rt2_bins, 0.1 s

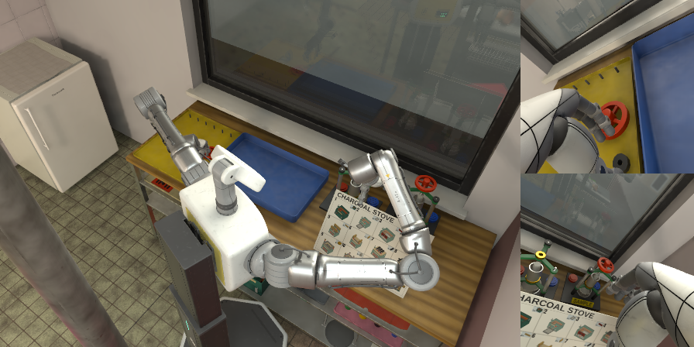R 532 -176 1255, 0 0 -100, 100 0 0, 104, tips 9 -10 133, 25 112 135, 6 113 135, -11 113 131. L 312 689 852, 0 -1 -100, -71 -71 0, 43, tips 14 -21 134, 26 -80 135, 7 -81 135, -11 -44 71. Base. Camera -334 -732 2407, 39 55 -74, 81 -58 -1

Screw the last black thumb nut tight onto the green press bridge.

0 128 128 128 128 128 128 0 128 128 128 128 128 128 128 128 128 128 128 128 127 129 121 126 128 130 150 128 128 128 128 128 128 128 128 128 128 128 128 128 128 128
